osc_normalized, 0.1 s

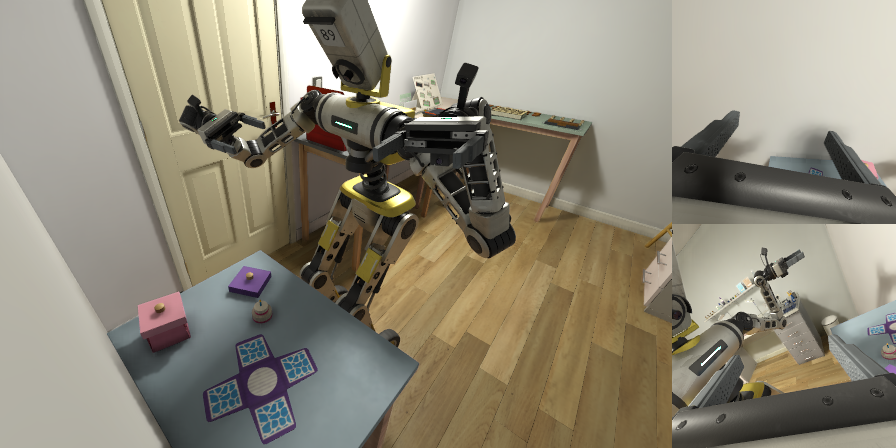R 383 -85 332, -34 94 -7, 90 31 -32, 110. L 368 444 441, 98 20 -7, 18 -96 -19, 110. Base. Camera 720 683 590, -55 -63 -55, -77 64 3

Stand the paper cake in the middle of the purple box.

[0.000, 0.000, 0.000, 0.000, 0.000, 0.000, -1.00, -0.001, 0.002, 0.000, 0.000, 0.000, 0.000, -1.00, 0.000, 0.000, 0.042]
